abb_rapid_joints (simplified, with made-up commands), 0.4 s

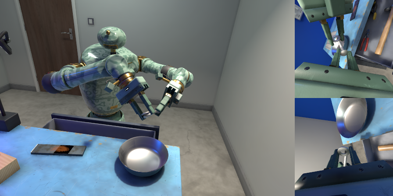R joints 122 34 -77 79 93 -82 -52, 778 -180 1005, 73 18 -66, -53 -47 -71, 32. L joints 114 0 -69 39 -79 59 -130, 766 -113 991, 30 -87 -39, -44 23 -87, 21. Torso joints 110. Camera 1177 -502 1313, -70 56 -43, 60 80 5
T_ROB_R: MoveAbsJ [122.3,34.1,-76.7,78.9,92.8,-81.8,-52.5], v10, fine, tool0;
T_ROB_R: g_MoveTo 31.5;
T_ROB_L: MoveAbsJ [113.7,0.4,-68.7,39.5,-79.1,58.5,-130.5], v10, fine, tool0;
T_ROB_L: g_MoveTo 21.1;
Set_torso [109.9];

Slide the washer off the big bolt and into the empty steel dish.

T_ROB_R: MoveAbsJ [123.9,25.9,-77.1,57.8,95.5,-87.1,-78.4], v300, fine, tool0;
T_ROB_R: g_MoveTo 21.6;
T_ROB_L: MoveAbsJ [113.9,0.2,-68.7,39.1,-79.0,58.9,-130.8], v10, fine, tool0;
T_ROB_L: g_MoveTo 0.0;
